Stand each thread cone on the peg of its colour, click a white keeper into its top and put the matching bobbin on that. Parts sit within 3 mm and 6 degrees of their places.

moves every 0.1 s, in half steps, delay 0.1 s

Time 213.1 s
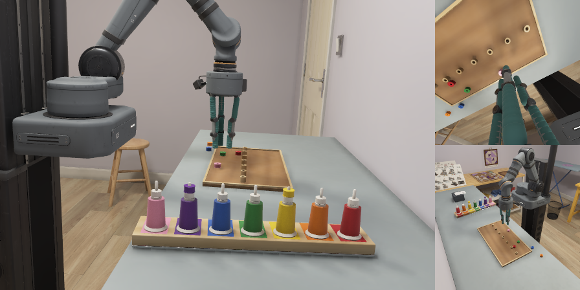C513 R507564538500600499517499401030e464450533

R494542520503494501500
R498524505502498499500
R500508500
hold
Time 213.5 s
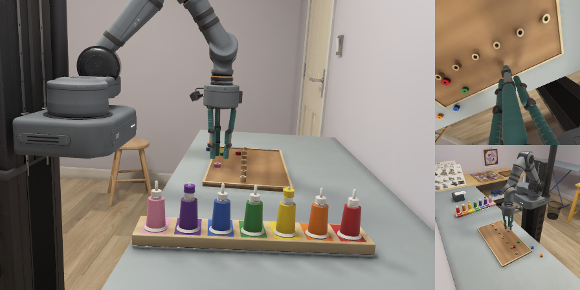C513 R506570541500600499520500402030e467452535

R502500499
hold
hold
hold
R497516499
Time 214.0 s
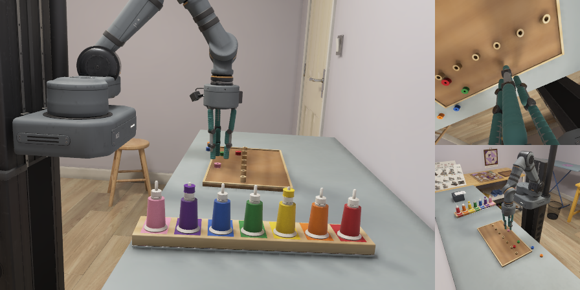C513 R506570541500600500520500402030e467452535

R497528499
R497530499
R500522500
hold
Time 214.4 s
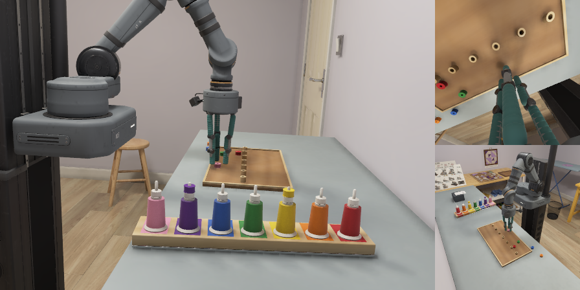C513 R505575541499600500520500402030e470455535

R500502500
hold
R500500500502500499485
hold
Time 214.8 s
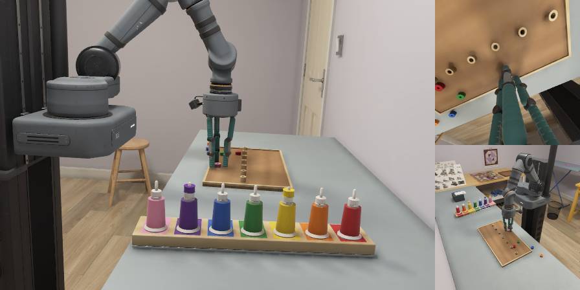C513 R506576541500600500520500402030e470455535

R500500500500500500500
hold
hold
hold
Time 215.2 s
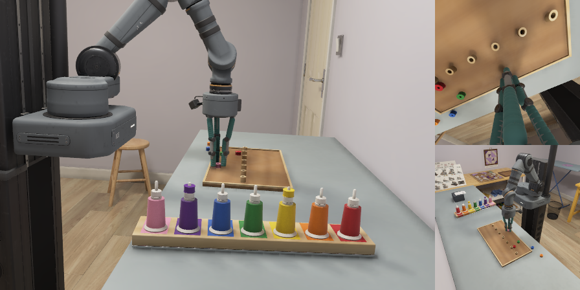C513 R506576541500600500520500402019e470455535

R500500500500500500494
hold
hold
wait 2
R500480500
